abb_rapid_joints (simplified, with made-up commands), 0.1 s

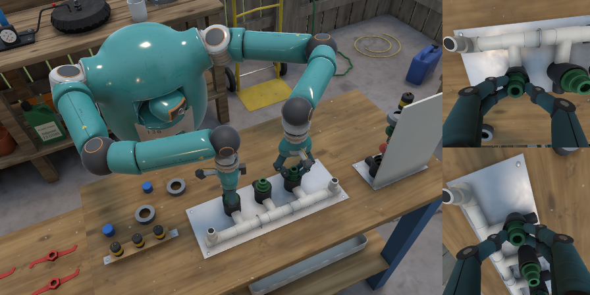R joints 108 19 -67 71 89 -96 -91, 486 90 929, -5 1 -100, -97 26 5, 25, tips 0 -21 145, 12 19 146, -12 21 147. L joints 86 77 -58 106 -88 94 -48, 483 291 929, 0 3 -100, -13 -99 -3, 23, tips 0 21 145, 12 -20 146, -12 -19 146. Torso joints 434. Base. Camera 1011 -71 1725, -65 19 -73, 37 93 -9
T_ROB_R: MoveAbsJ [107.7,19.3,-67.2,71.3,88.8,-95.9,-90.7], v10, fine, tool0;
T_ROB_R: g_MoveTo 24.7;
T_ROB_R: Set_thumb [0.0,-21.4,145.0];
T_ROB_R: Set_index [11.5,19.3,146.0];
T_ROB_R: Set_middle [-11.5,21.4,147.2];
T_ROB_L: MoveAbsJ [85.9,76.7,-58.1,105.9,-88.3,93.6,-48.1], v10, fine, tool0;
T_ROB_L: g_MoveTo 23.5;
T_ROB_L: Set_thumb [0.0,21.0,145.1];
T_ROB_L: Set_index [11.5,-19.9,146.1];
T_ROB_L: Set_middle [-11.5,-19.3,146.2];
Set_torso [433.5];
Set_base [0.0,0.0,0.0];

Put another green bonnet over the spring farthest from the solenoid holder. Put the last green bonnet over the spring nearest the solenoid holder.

T_ROB_R: MoveAbsJ [107.7,19.4,-67.2,71.4,88.7,-95.9,-90.6], v10, fine, tool0;
T_ROB_R: g_MoveTo 25.7;
T_ROB_R: Set_thumb [0.0,-22.9,145.1];
T_ROB_R: Set_index [11.5,20.8,146.1];
T_ROB_R: Set_middle [-11.5,22.9,147.2];
T_ROB_L: MoveAbsJ [85.8,76.7,-58.1,105.8,-88.2,93.5,-48.2], v20, fine, tool0;
T_ROB_L: g_MoveTo 24.5;
T_ROB_L: Set_thumb [0.0,22.5,145.2];
T_ROB_L: Set_index [11.5,-21.4,146.1];
T_ROB_L: Set_middle [-11.5,-20.8,146.2];
Set_base [0.0,0.1,0.0];
